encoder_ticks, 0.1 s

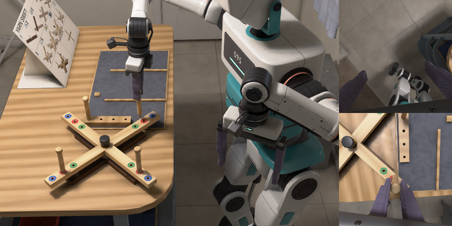R joints 108 44 -95 113 -79 93 -78, 418 -181 173, 6 -4 -100, -55 -84 0, 20. L joints 169 74 -133 111 -60 115 -102, 310 391 321, 0 0 -100, 67 -74 0, 128. Torso joints 381. Base. Camera 789 1193 1287, -25 -72 -65, -94 35 -3
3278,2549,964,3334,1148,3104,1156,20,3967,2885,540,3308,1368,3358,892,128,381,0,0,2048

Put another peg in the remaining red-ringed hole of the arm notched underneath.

3272,2539,966,3347,1149,3096,1179,0,3968,2885,540,3308,1368,3358,892,128,381,0,0,2048
